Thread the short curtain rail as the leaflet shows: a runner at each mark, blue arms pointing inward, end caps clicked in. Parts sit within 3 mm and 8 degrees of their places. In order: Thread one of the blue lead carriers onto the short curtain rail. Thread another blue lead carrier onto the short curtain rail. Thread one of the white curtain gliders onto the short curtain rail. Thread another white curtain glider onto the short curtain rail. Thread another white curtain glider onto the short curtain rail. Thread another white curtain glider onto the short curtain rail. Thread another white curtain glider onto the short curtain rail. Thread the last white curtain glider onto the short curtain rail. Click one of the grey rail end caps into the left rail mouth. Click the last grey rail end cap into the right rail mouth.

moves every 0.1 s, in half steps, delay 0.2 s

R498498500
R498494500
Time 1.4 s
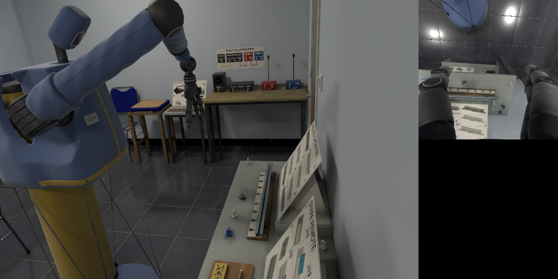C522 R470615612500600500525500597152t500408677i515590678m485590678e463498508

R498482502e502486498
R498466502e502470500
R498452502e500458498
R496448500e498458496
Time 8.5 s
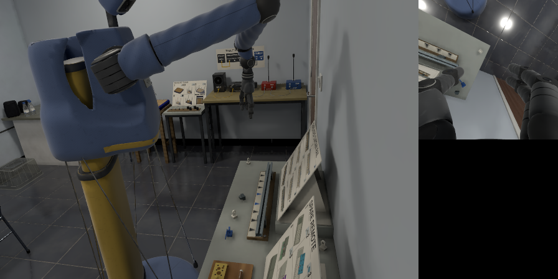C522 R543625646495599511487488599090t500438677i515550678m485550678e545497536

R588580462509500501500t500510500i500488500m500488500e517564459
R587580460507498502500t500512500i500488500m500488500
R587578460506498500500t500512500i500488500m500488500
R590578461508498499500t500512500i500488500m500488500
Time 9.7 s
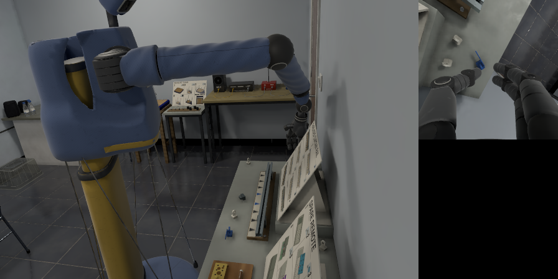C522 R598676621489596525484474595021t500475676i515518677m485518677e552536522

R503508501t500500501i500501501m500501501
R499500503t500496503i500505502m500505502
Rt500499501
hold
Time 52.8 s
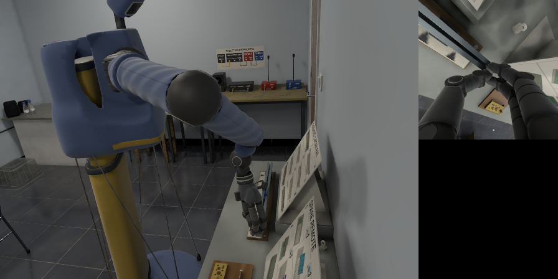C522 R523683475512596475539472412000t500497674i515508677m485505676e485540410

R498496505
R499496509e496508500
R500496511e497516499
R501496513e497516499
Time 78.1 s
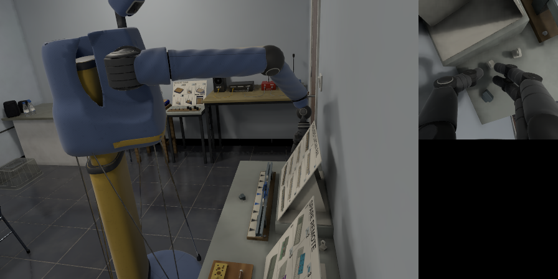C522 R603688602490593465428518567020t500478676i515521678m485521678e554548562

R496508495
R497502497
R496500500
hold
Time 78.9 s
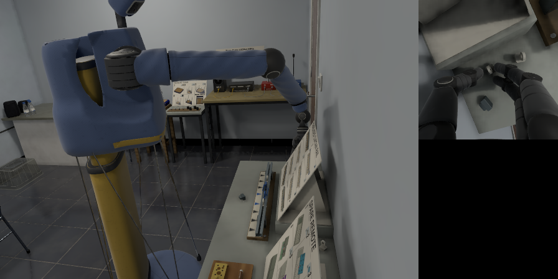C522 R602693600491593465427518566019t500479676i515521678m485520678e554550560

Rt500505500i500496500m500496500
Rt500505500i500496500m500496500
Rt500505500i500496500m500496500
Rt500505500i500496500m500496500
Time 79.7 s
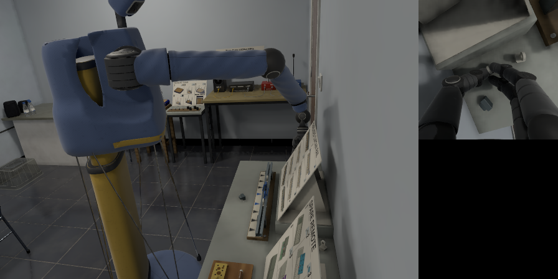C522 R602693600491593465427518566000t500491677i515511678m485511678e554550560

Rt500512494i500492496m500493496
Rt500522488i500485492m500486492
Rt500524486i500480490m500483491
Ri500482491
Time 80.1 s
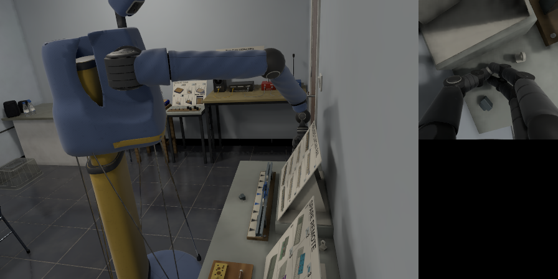C522 R602693600491593465427518566000t500495675i515509677m485507676e554550560

R496484501i500481491
R491468504
R467448515500508500500m500484493
R435436527501518502500
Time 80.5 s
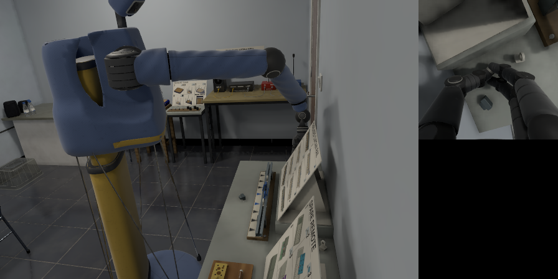C522 R602691600491593465427518566000t500497674i515509677m485505676e554549560

R411436541501526502500e502448495
R395448549501530504500e500448504
R385460557498536501500e498456516
R384474560495540498500e497478520
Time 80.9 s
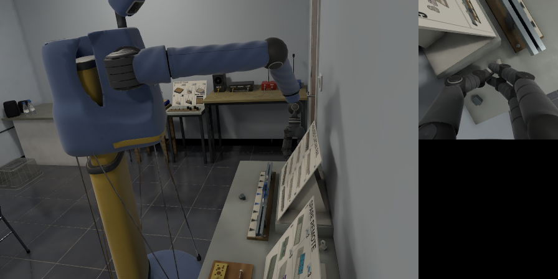C522 R588679606487593467437518575000t500497674i515509677m485505676e555540555

R381490563494538496500e493484537
R383502564494532496500e492500541
R384522561498518501500e495526536
R390542555502506506500e495546532
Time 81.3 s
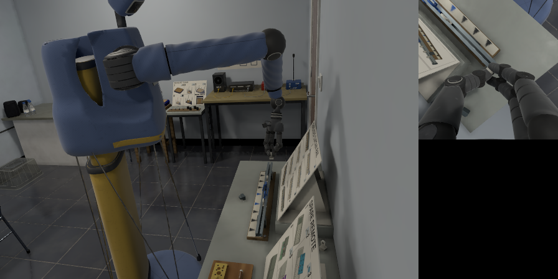C522 R564675618481593469459522588000t500497674i515508677m485505676e554532559

R413550542505498507500e497550527
R437560531504496505500
R466548517503498503500
R482536509
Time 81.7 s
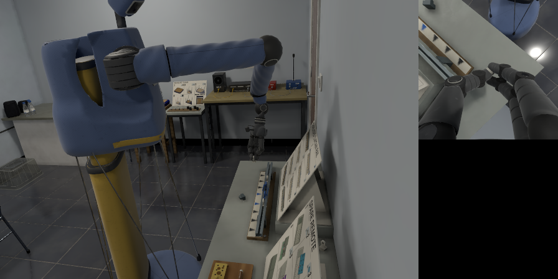C522 R544684627478593470462520590000t500497674i515508677m485505676e553538566

R494520502
R496512501
R498506501
R498506501
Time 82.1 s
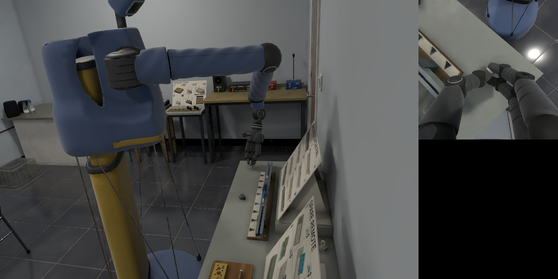C522 R541691629477593471461519590000t500497674i515508677m485505676e552545568

R500504500
hold
R498500501
hold
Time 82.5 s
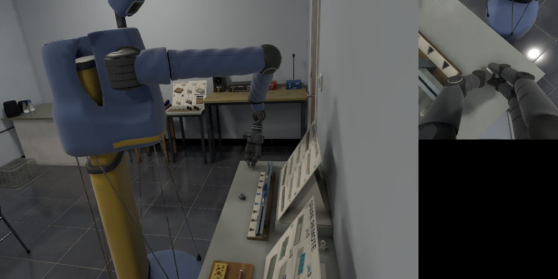C522 R541693629477593471461519590000t500497674i515508677m485505676e552547568

R498498501
hold
Rt500519489i500483492m500486493
Rt500509496i500492497m500493497
Rt500499500i500501500m500501500
Rt500498500i500502500m500502500
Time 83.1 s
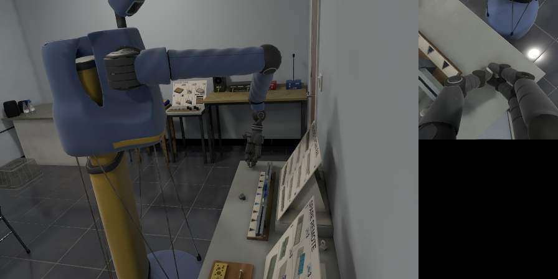C522 R541693629477593471461519590000t500497674i515509677m485505676e552547568

Rt500498500i500502500m500503500
Rt500497499i500503499m500504500
Rt500489501i500509500m500510501
Rt500487501i500512500m500511501
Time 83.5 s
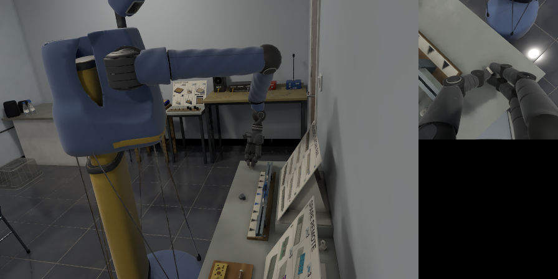C522 R541693629477593471461519590000t500494675i515512678m485507676e552547568

Rt500488502i500507501
Ri500502500m500505501
Ri500499500m500503501
R498490501i500499500
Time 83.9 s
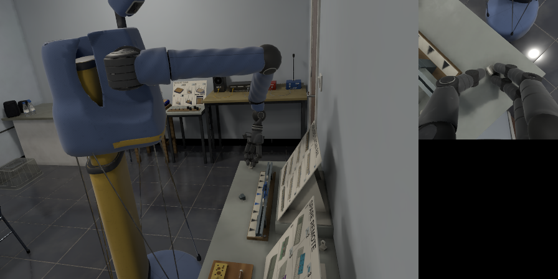C522 R541693629477593471461519590016t500482676i515522678m485518677e552547568

R498476501t500499500
R499464503
R497458503
R496462501
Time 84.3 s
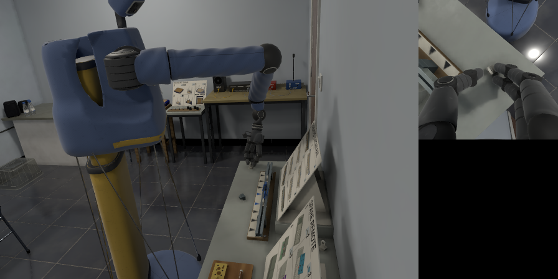C522 R541691629477593471461519590019t500479676i515521678m485520678e553545567

R498474501e500478504
R498486501e500488506
hold
hold
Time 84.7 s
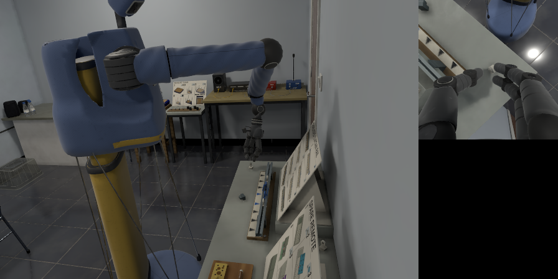C522 R541684629478593471461518590020t500478676i515521678m485520678e553540566

hold
R498496501508500499500
R497494499518500495500
R498494494531500492500
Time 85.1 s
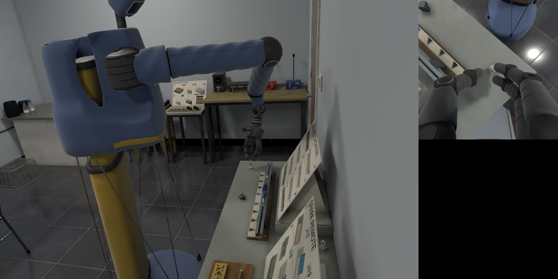C522 R541683629477593471461519590020t500478676i515521678m485520678e553539566

R496494495543500490500e518484369
R497494493551500487500
R496492495553500486500
R496496495549500488500
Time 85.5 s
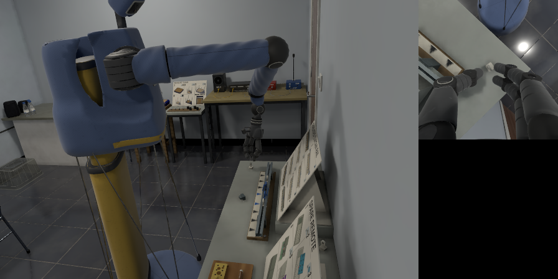C522 R541683629482598490461502592020t500478676i515521678m485520678e556537548

R497496497541500489500
R497498499531500492500e488528402
R498498501521502494500
hold
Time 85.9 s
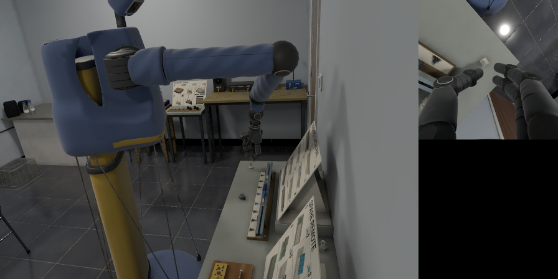C522 R541682629491597522459476588020t500478676i515521678m485520678e556541518

hold
hold
R498502501503506501500
R497504499503512501500
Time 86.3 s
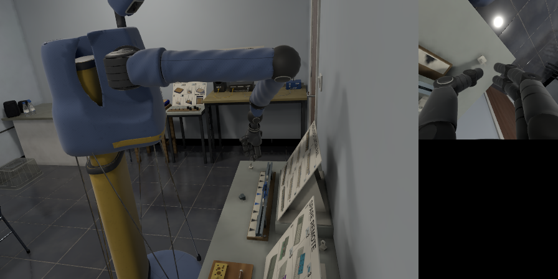C522 R541682629494595531460469586020t500478676i515521678m485520678e555543511

R497510499500520500500
R497514499500526500500
R497520499500530500500
R497524497502526499500
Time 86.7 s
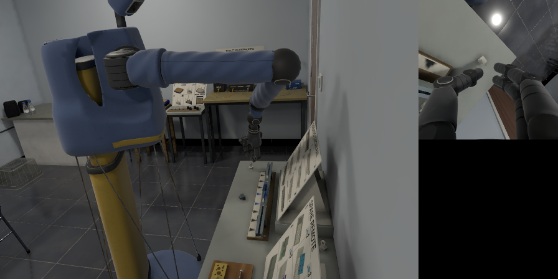C522 R541684628496595532467468589020t500478676i515521678m485520678e555546508

R498526501502516499500e497524499
R498528501e498522501
R499520503
R498512501
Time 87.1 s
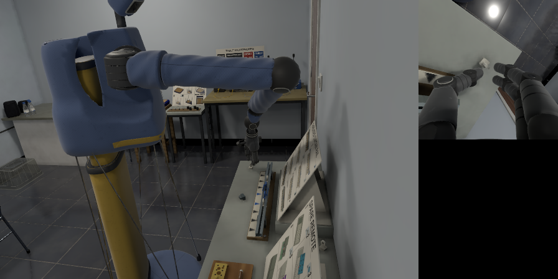C522 R541689628501594533483467593020t500478676i515521678m485520678e554552507

hold
R498500501
Rt500504500i500496500m500496500
Rm500495500
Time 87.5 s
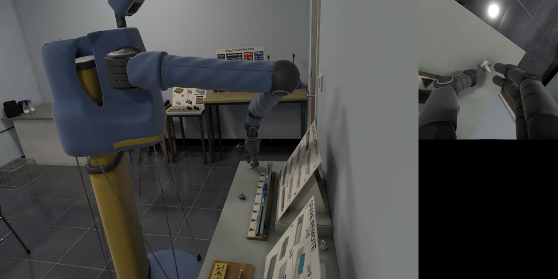C522 R541692628501594533483467593020t500478676i515521678m485520678e554555507

Rt500504500i500496500m500495500
Rt500504500i500495500m500495500
Rt500504500m500495500
Rt500504500i500495500m500495500
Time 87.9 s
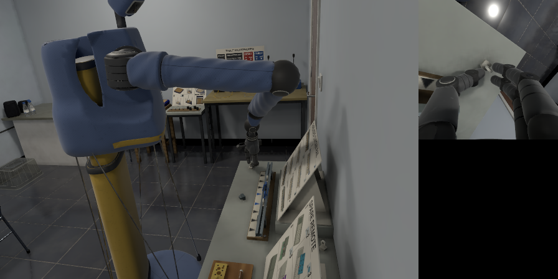C522 R541692628501594534483467593011t500482676i515517678m485516678e554555507

Rt500504500i500495500m500495500
Rt500504500i500495500m500495500
Rt500504500i500495500m500496500
Rt500501500i500499500m500499500
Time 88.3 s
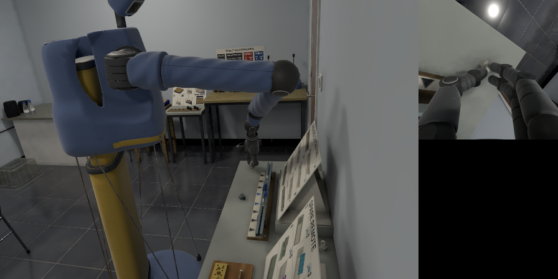C522 R541692628501594534483467593001t500487676i515511678m485510678e554555507

Rt500510496i500492497m500492497
Rt500519490i500485493m500485493
Rt500521488i500483491m500483491
hold
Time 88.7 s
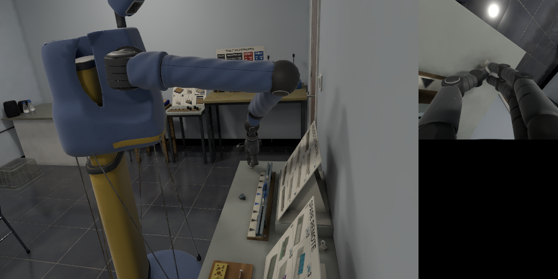C522 R541692628501594534483467593000t500492675i515508678m485505677e554555507

Rt500519490i500483492m500485493
Rt500519490m500485493
Rt500520489i500483492
R498496501m500484492
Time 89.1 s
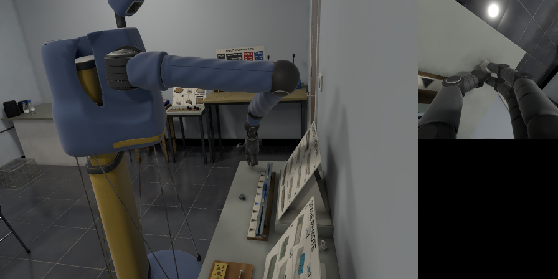C522 R541692628501594534483467593000t500494674i515506677m485503676e554555507

R498480501t500521488i500482491
R504462500i500481491m500484491e500470496
R526444496498492501500m500483491
R554436490498482501500
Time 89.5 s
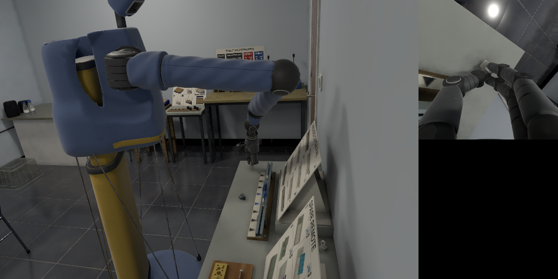C522 R541690628501594534483467593000t500495674i515506677m485503676e554554507

R583450481500474500500
R601466478500470500500e502456489
R590490478500474500500
R568504481500480500500
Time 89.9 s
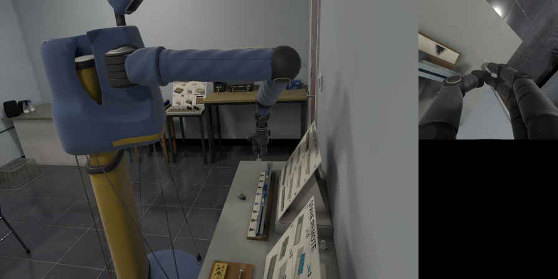C522 R554679625497594533471467590000t500495674i515506677m485503676e554543504

R535514485
R511516489499496498500
R499512496
hold
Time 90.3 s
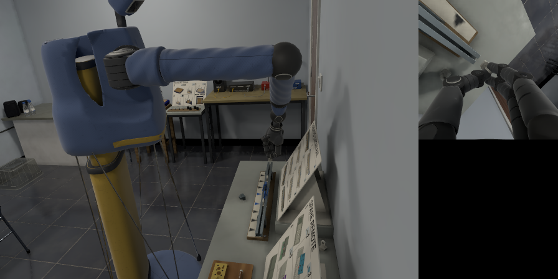C522 R567681621492594533460467586000t500495674i515506677m485503676e554540503

hold
hold
R495498493500502500500
R494496485502502499500e494496479
R494496483
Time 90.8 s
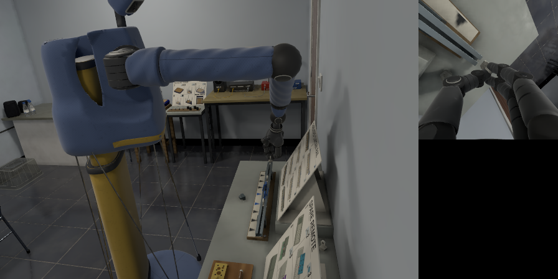C522 R567682621493594532460468586000t500495674i515506677m485503676e554541503

R493498488
R493504492
hold
R497494499
